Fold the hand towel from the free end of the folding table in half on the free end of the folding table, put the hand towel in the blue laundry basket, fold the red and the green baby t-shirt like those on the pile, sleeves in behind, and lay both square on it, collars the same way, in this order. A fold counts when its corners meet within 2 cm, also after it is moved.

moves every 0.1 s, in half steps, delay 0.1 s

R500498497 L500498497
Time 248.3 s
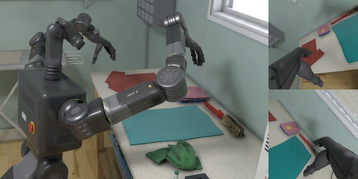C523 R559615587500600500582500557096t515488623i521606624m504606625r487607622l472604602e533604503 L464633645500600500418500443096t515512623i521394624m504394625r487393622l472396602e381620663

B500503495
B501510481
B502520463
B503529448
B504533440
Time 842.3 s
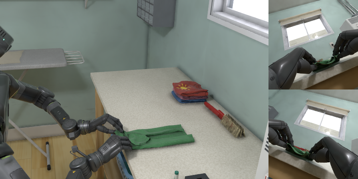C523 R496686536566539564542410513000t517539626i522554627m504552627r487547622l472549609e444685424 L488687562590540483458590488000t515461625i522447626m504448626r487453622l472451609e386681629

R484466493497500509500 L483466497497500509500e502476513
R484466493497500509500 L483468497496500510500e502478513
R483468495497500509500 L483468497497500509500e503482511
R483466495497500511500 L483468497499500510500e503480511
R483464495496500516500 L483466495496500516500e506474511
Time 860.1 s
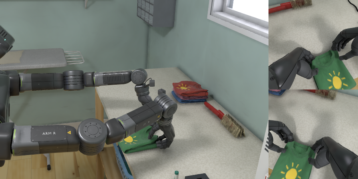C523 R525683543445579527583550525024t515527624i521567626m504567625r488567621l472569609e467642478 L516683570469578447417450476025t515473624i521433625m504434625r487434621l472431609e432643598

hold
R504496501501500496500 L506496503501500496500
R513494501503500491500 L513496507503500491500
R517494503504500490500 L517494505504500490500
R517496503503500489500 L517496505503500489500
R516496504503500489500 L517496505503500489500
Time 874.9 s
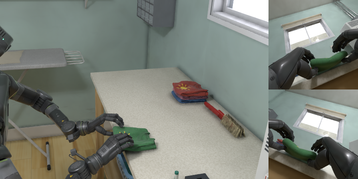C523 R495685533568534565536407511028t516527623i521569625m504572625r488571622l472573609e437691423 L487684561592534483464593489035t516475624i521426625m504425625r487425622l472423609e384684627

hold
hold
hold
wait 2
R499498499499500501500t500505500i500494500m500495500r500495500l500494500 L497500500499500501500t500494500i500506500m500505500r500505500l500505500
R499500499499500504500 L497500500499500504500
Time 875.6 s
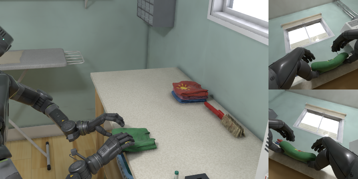C523 R495685533568534565536407510044t515517624i521576626m504576626r488577622l472579609e437691423 L487684561592534483464593489043t515482625i521424626m504424626r487424622l472421609e384684627

R497500497497500506500t500505500i500494500m500494500r500494500l500494500 L497500500500500506500t500495500i500507500m500506500r500505500l500505500
R496500499499500507500t500504500i500494500m500494500r500494500l500495500 L499500499500500506500t500495500i500507500m500506500r500505500l500505500
R497500500499500507500t500504500i500494500m500494500r500494500l500495500 L499500499497500506500i500507500m500506500r500505500l500505500
R499500499t500504500i500494500m500494500r500494500l500495500 L497500500497500506500t500495500i500507500m500506500r500505500l500505500
R499500499499500504500t500504500i500494500m500494500r500494500l500495500e508490497 L497500500499500504500t500495500i500507500m500506500r500505500l500505500
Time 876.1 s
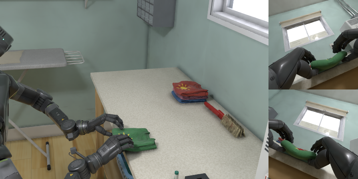C523 R495685533566539564541410512026t515525624i521565626m504566626r488566622l472568609e437690422 L487685561591539483459590488024t515474625i521436626m504434626r487433622l472430609e384684628

R499502499497500506500t500504500i500494500m500494500r500494500l500495500e508490497 L499500501499500504500t500495500i500507500m500506500r500505500l500505500
R499500499497500506500t500505500i500493500m500494500r500494500l500495500 L499500501497500506500t499495500i500508500m500506500r500506500l500505500
R497500500499500507500t500505500i500493500m500494500r500494500l500495500 L497500500499500507500t499495499i500508499m500506499r500506500l500505500
R497500500499500507500t500505500i500493500m500494500r500494500l500495500 L497500500500500506500t500494499i500509498m500506499r500506500l500505500
Rt500505500i500493499m500494499r500494500l501495500 L497500500500500506500t500494500i500508498m500506500r500506500l500505500
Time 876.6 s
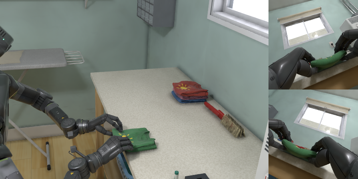C523 R495686533564543563546412513010t515531625i521556626m504557626r488557622l472560609e439688422 L487686561588543482454588487009t515468625i521446626m504443625r487442622l472439609e384683628

R499502499499500504500t500506500i500492498m500494499r500494499l501495500 L497502500497500506500t500498499m500505500r500506500l500506500
R499502499497500506500t500507499m500494499r500494499l500495500 L497502500497500506500t500498499i500503499m500505500r500506500l501506500
R497500497497500506500t500503499m500494499r500495500l500495500 L497502500497500506500m500506499r500506500l501506500
R496500499499500504500t500507498i499496499m500498499l500494500 L499500499500500506500t500494499i500503499m500501499r500505499l500506500
R497500500500500503500t500512497i499494498m501498498 Lt500489498i499506498m500501499
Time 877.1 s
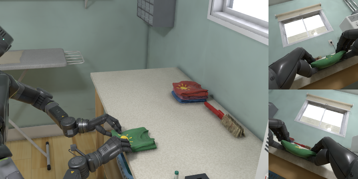C523 R495687533562547563549414515005t515532626i522552626m504551626r487548622l472553609e439688421 L486687561586547481450586485007t515471625i521448626m504449626r487450622l472447609e384683629

Rt501517496i499492497m501497498 Lt501485496i499509497m500502498
Lt501485496
hold
Li499509497
Rm500495498
hold
Lm501504499
Rm500494497
Lt501485496
hold
Rt501520494i499488496m501493497 Lt501480494i498512496m500505498
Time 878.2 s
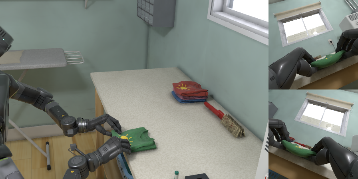C523 R495687533562548563551415515004t515534625i521553626m503553627r488547622l472549609e439687421 L486688561586548481449585485004t515468625i522450626m503449626r487453621l472451609e384682629

Rt501522492i498487495 Lt501478493i498513495m500506497
Ri498486495
Rt502522492m501492496 Lt501477493i498513495m501506497
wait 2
Lt501477492
Lm500507497
R500490500500500503500 L500490500499500501500
R503478500499500504500 L501478501499500504500
R506468500497500506500 L504468501497500506500
R506466500497500506500 L506466503499500507500e516474510
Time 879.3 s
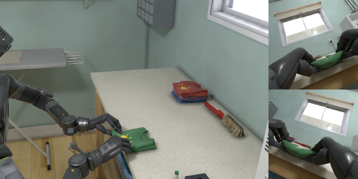C523 R495685533561549562552416516003t515534625i521552626m503553626r488547622l472549609e441685421 L487685561585550481447584485004t516468626i523450626m503450626r487453621l472451609e386680630

R504466501499500507500 L504468501499500507500e517472511
R504468501499500507500 L504466501499500507500
R504468501499500507500 L504466501499500507500t501476492
R504464501499500507500 L504464501497500506500
R507466501497500506500 L506466503497500506500
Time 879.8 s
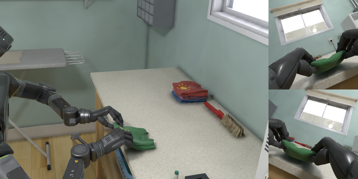C523 R497677533557554561558420517003t515534625i521552626m503552626r488547622l472549609e446680422 L489677562581555480442580483004t516468626i523450626m503450626r487453621l472451609e390674632

R509466503497500506500e524470504 L509468503500500506500
R511466503497500506500e524468504 L511466503500500506500
R511466503497500506500e521470507 L511466503499500504500
R511466503499500507500e518474507 L511464503497500506500
R511464503e518474507 L511464503497500506500
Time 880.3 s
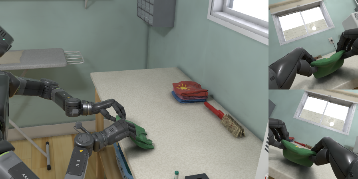C523 R500669534554559560562424519003t515534625i521552626m503552626r488547622l472549609e451673423 L491669562579558479438577482004t516468626i523450626m503450626r487453621l472451609e394668633

R511464503499500504500t502523492 L513464504499500504500
R511466503497500506500 L513466504500500506500
R513466504499500507500 L511466503500500506500
R513466504 L511466503497500506500e514468503
R513464504499500504500 L513466504497500506500
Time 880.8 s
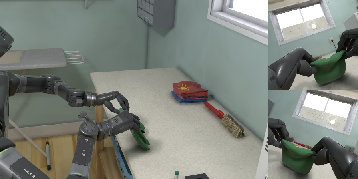C523 R503661535551562559566427520003t515534626i521552626m503552626r488547622l472549609e456666425 L495661563575562478434573481004t516468626i523450626m503450626r487453621l472451609e398661633

R513464504499500504500 L514464506
R516464504499500504500 L516464504500500503500
R517464505 L516464504499500504500
R518464504500500503500 L516464504
R516462504499500504500 L517462505500500503500
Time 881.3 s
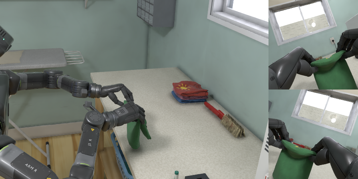C523 R508653537549564559568430520003t515534626i521552626m503552626r488547622l472549609e459660427 L499653565573565478432570480004t516468626i523450626m503450626r487453621l472451609e401655633

R516462504 L517462505500500503500
R516462504499500504500e514468511 L516462504499500504500
R518464504e513468510 L516464504499500504500e513468498
R516464504500500503500 L517464505
R516464504500500503500 L517462505500500503500
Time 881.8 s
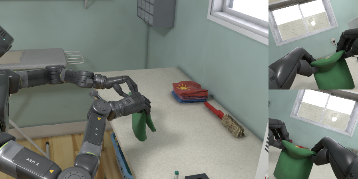C523 R512644538547567558571432521003t515534626i521552626m503552626r488547622l472549609e463652430 L504644566571567477429567479004t515468626i523450626m503450626r487453621l472451609e405647632

R516462504 L514462506
R513460504 L513462504
R513462504 L513462504
R511468503 L510468501
L504482501
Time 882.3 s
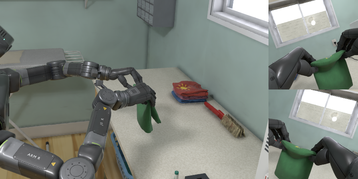C523 R517635539546567558571433521003t515534626i521552626m503552626r488547622l472549609e465647433 L508635567570568477428567479004t515468626i523450626m503450626r487453621l472451609e408642631

hold
hold
hold
hold
R496498499
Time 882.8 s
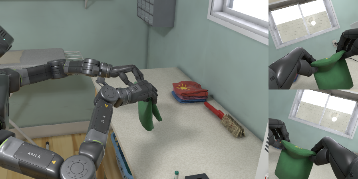C523 R517634539546567558571433521003t515534626i521552626m503552626r488547622l472549609e465647433 L509634567570568477428567479004t515468626i523450626m503450626r487453621l472451609e408642631

hold
hold
hold
hold
hold
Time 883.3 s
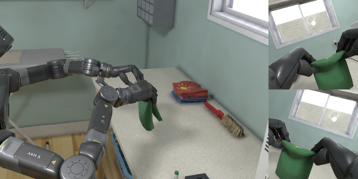C523 R517634539546567558571433521003t515534626i521552626m503552626r488547622l472549609e465647433 L509634567570568477429567479004t515468626i523450626m503450626r487453621l472451609e408642631

hold
hold
hold
hold
hold
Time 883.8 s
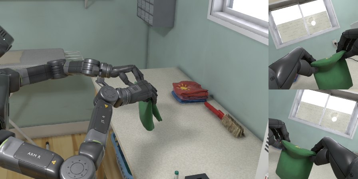C523 R517634539546567558571433521003t515534626i521552626m503552626r488547622l472549609e465647433 L509634568570568477429567479004t515468626i523450626m503450626r487453621l472451609e408642631

hold
hold
hold
hold
hold
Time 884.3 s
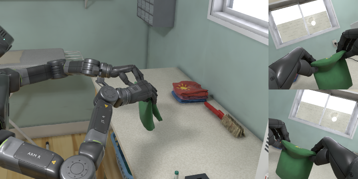C523 R517634539546567558571433521003t515534626i521552626m503552626r488547622l472549609e465647433 L509634568570568477429567479004t515468626i523450626m503450626r487453621l472451609e408642631

hold
hold
hold
hold
hold
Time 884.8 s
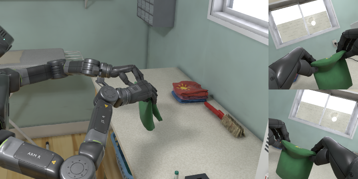C523 R517634539546567558571433521003t515534626i521552626m503552626r488547622l472549609e465647433 L509634568570568477429567479004t515468626i523450626m503450626r487453621l472451609e408642631

B501502500
B504507500
B509514499
B514522498
B518530498
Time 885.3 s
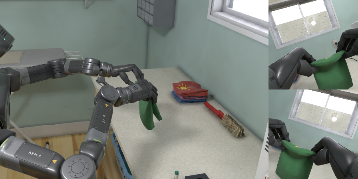C523 R518633541546567558571433521003t515534626i521552626m503552626r488547622l472549609e465647436 L510633570570568477429567479004t515468626i523450626m503450626r487453621l472451609e409642634

B521536498
B525542497
B528547496
B531551496
B533554497
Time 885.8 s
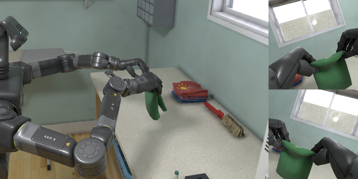C523 R525634567547567558572433520003t515534626i521552626m503552626r488547622l472549609e472647465 L518634595570568476428567480004t515468626i523450626m503450626r487453621l472451609e418642663

B534557497
B536559496
B536559495
B535558496
B534557496
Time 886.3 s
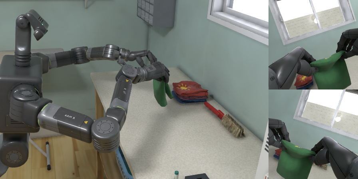C523 R536634601547567557572433519003t515534626i521552626m503552626r488547622l472549609e482647499 L529634629569568475428567481004t515468626i523450626m503450626r487453621l472451609e431642698

B533555496
B531551496
B529547497
B525542498
L497496494 B522536498
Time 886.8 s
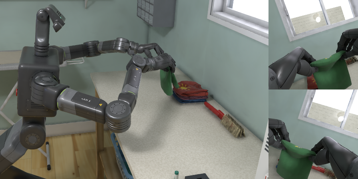C523 R546634631548567556572433518003t515534626i521552626m503552626r488547622l472549609e490647529 L539634659569568474428567482004t515468626i523450626m503450626r487453621l472451609e441642729

B518530498
B514523498
B509516499
B505508499
hold
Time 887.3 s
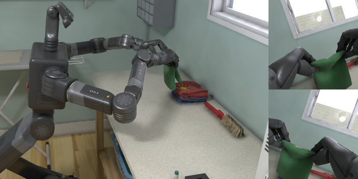C523 R551634644549567556572433518003t515534626i521552626m503552626r488547622l472549609e493647540 L544634673569568473428567482004t515468626i523450626m503450626r487453621l472451609e446642740

hold
hold
hold
hold
hold
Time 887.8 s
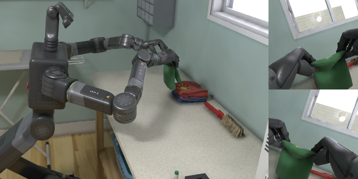C523 R551634644549567556572433518003t515534626i521552626m503552626r488547622l472549609e493647540 L544634672569568474428567483004t516468626i523450626m503450626r487453621l472451609e446642741

hold
hold
hold
hold
hold
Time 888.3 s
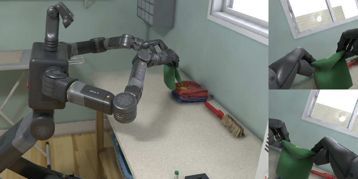C523 R551634644549567556572433518003t515534626i521552626m503552626r488547622l472549609e493647541 L544634673569568474428567482004t516468626i523450626m503450626r487453621l472451609e446642741

hold
hold
hold
hold
hold
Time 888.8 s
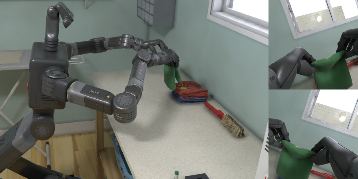C523 R551634644549567556572433518003t515534626i521552626m503552626r488547622l472549609e493647541 L544634673569568474428567482004t516468626i523450626m503450626r487453621l472451609e446642741

hold
hold
R501498501 L501498501
R514496508 L514496508
R528494514 L528494514
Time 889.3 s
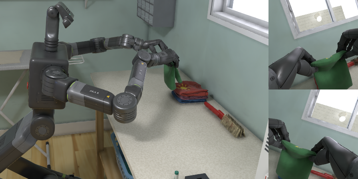C523 R551634644549567556572433518003t515534626i521552626m503552626r488547622l472549609e494647541 L545634673569568474428567482004t516468626i523450626m503450626r487453621l472451609e446642741

R537492519 L538492518
R540492519 L540492519
R537492519 L537492519
R537490517 L536490518
R537490517500502500500 L536490518
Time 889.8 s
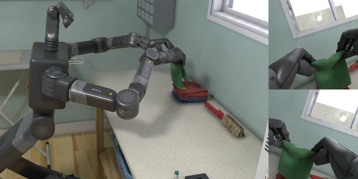C523 R561633650548568556572433518003t515534626i521552626m503552626r488547622l472549609e496645549 L555632678569568473427567483004t515468626i523450626m503450626r487453621l472451609e449641738

R538492518e510486532 L538492518e511488489
R538496515e509486528 L540496517e514486486
R540496511 L540498511500500500500
R540498508499500501500 L540498508499500501500
R541498507 L540498508
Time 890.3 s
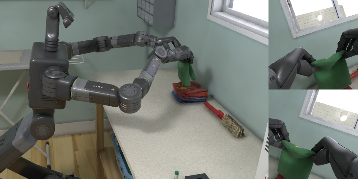C523 R572632654548568555573434518003t515534626i521552626m503552626r488547622l472549609e498642556 L565632682568568473427566483004t515468626i523450626m503450626r487453621l472451609e453638734

R540498508 L540498508499500501500
R540500508500502503500 L541498509500500503500
R541498509 L541498509
R541498509 L540498508
R540498508499500501500 L538498509499500501500
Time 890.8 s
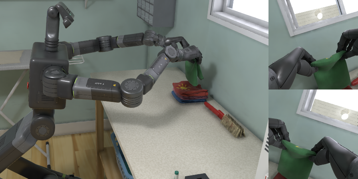C523 R582632656547569555574436518003t515534626i521552626m503552626r488547622l472549609e499640563 L576632685567569473426565482004t515468626i523450626m503450626r487453621l472451609e457636729

R540498508 L538498509
R540498508500500503500 L540498508500500503500
R537498508 L538500507
R523498503 L523496505
Re499488513 Le508490489
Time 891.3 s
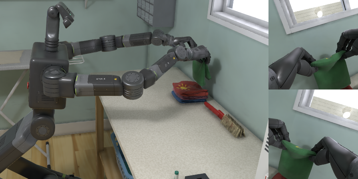C523 R593633659545571554576437518003t515534626i521552626m504552626r488547622l472549609e500635573 L587632687565570472424563482004t515468626i523450626m503450626r487453621l472451609e463632720

hold
hold
hold
hold
hold
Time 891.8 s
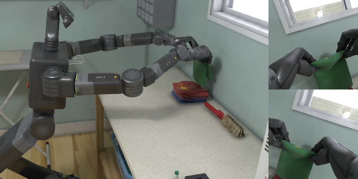C523 R594632659546570554575437518003t515534626i521552626m504552626r488547622l472549609e500634574 L588632688565570472425563482004t515468626i523450626m503450626r487453621l472451609e464631719

L494498497
hold
hold
hold
R497498500
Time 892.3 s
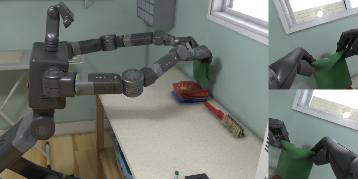C523 R594632659546570554575437518003t515534626i521552626m504552626r488547622l472549609e500634574 L587632687565570472425563482004t515468626i523450626m503450626r487453621l472451609e463631719

hold
hold
hold
hold
R500502500 L501502499499500501500
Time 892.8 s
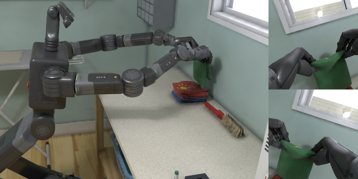C523 R595633659546570554576437518003t515534626i521552626m504552626r488547622l472549609e500634574 L587633687565570472425563482004t515468626i523450626m503450626r487453621l472451609e463631719

R506506500500500503500 L506506500
R510510501 L510508501500500503500
R510508501 L510510501
R509508503499500501500 L507508501500500503500
R507508501 L507508501
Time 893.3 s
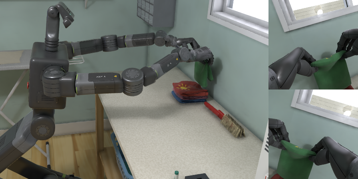C523 R597635660545571554576438518003t515534626i521552626m504552626r488547622l472549609e499633578 L590635688564571472423562482004t515468626i523450626m503450626r487453621l472451609e465631715

R508508500500500503500 L507508501
R507510501 L507510501499500501500
R504512501 L503512500
R499514499 L499514499
R496516499 L496518499
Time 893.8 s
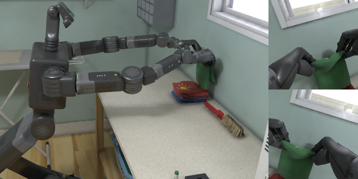C523 R600638660543572554577439519003t515534626i521552626m504552626r488547622l472549609e499634582 L593638689563572471422560481004t515468626i523450626m503450626r487453621l472451609e467632712

R494516500 L496516499
L496508499
hold
R494496497
L494498497
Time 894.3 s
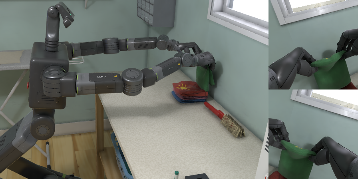C523 R600641660543572554577439519003t515534626i521552626m504552626r488547622l472549609e499636582 L593641689563572471422560481004t515468626i523450626m503450626r487453621l472451609e467634712

hold
R496498499499500501500
hold
L493496499
hold
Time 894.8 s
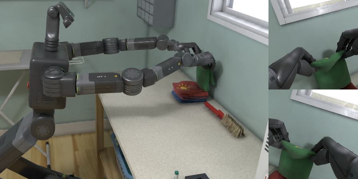C523 R600641660543573554578440519003t515534626i521552626m504552626r488547622l472549609e499635582 L593641689563572471422560481004t515468626i523450626m503450626r487453621l472451609e467634712

hold
hold
hold
hold
hold
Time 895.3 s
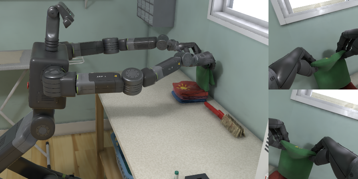C523 R600641660543573554578440519003t515534626i521552626m504552626r488547622l472549609e499635582 L592641689563572471422560481004t515468626i523450626m503450626r487453621l472451609e467634713

hold
R487502496500500497500 L486500497501500499500
R477504495501500496500 L477504495503500497500
R472506492501500496500 L472508495501500496500
R470506493501500496500 L472506492500500494500e485512530
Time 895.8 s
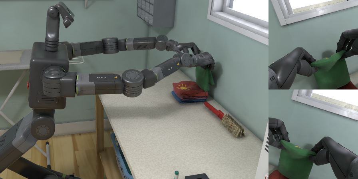C523 R597642660544572554577438519003t515534626i521552626m504552626r488547622l472549609e500638576 L590642688564572472423562482004t515468626i523450626m503450626r487453621l472451609e464635718

R474506495501500496500e500516472 L473506493
R476508496501500496500e498518476 L476506493501500496500
R477506495501500496500e498518479 L477508495501500496500
R477506495501500496500e498520482 L477506495501500496500
R477506495501500496500e497520483 L479506493501502496500
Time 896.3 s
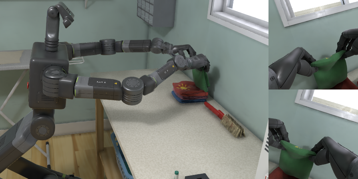C523 R592644658547569555574435518003t515534626i521552626m504552626r488547622l472549609e499643569 L585644687567569473426565482004t515468626i523450626m503450626r487453621l472451609e461640724

R479506496501500496500e497522486 L479506493500502494500
R480508495501500496500e497522486 L480506495500500494500
R480510495501498496500 L480510495501500496500
R482510496501498496500 L482508496
R482508496501500496500 L480510495501500496500
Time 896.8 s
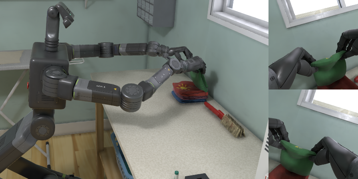C523 R587646657550567556571432517003t515534626i521552626m503552626r488547622l472549609e499649564 L580647686570567473429568483004t515468626i523450626m503450626r487453621l472451609e458646727

R480510495 L480510495
R479508496500500497500 L482510496500500497500
R480510497500500497500 L482508496501500496500
R482510496501500496500 L480510495
R483512495501500496500 L482512496501500496500
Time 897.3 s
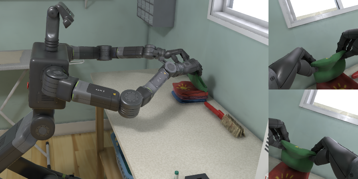C523 R583649656552565556570430517003t515534626i521552626m503552626r488547622l472549609e498653562 L576649685572565474431570483004t516468626i523450626m503450626r487453621l472451609e456651729

R483512495500500494500 L483512497500500494500
R483514497500500494500 L484514496501500496500
R483514497501500496500 L484514496501500496500
R483514497501500496500 L483512495501500496500
R484514496501500496500 L482514496501500496500
